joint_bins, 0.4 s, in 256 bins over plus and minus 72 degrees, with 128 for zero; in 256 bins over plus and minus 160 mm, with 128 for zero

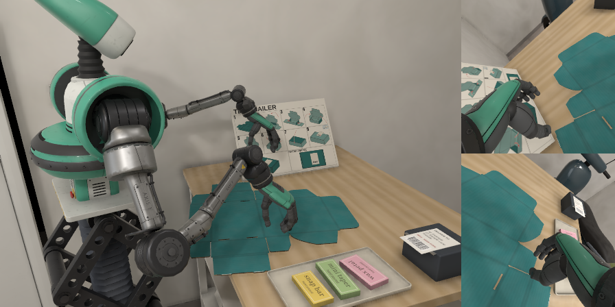R joints -3 31 -3 129 11 -98 50, 384 -290 73, -14 9 -99, 83 -54 -16, 26, tips 15 26 124, 21 67 125, 4 68 125, -12 68 122, -28 70 109. L joints 60 21 -49 77 50 -77 16, 590 63 151, -17 -2 -99, -90 42 14, 70, tips 15 -4 124, 21 -89 126, 4 -89 125, -13 -90 121, -27 -91 108. Torso joints 317. Base. Camera -168 -1026 624, 46 81 -35, 86 -51 -5

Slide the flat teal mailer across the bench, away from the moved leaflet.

128 128 128 128 128 128 128 70 128 128 128 128 128 128 128 128 128 128 128 128 128 128 128 124 125 121 115 128 140 111 186 128 128 128 128 128 128 128 128 128 128 128 128 128 128 128 129 128 128 128
